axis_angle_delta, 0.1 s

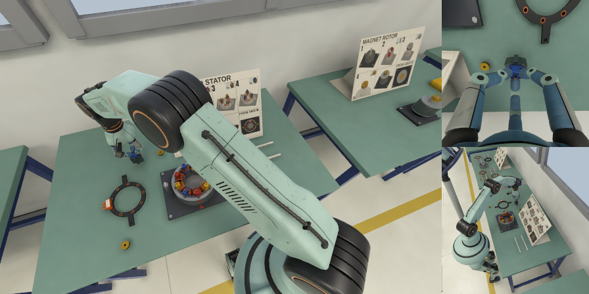R 516 387 96, 1 0 -100, 51 86 0, 9, tips 0 -14 146, 12 8 146, -8 4 145. Base. Camera 37 188 697, 53 -18 -83, -32 -95 0

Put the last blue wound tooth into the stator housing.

position: -3.3 -4.8 5.3; rotation: 0.01 0.01 1.00 14.4; gripper: 0.0; thumb: 0.0 1.1 -0.6; index: -1.3 -1.1 -0.9; middle: 1.0 -0.6 -0.6
base: 0.0 0.0 0.0
